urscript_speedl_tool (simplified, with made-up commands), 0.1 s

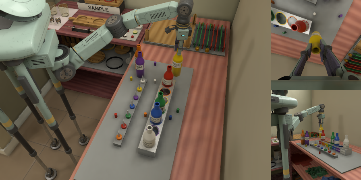R 211 730 941, 0 100 -1, 2 1 100, 24. Base. Camera 981, -3 74 67, 100 4 0

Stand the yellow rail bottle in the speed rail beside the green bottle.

speedl(in_tool([-0.061, -0.192, -0.038, 0.00, 0.04, 0.26]), a=5)
rq_move(252)
set_base([0.000, 0.000, 0.00])
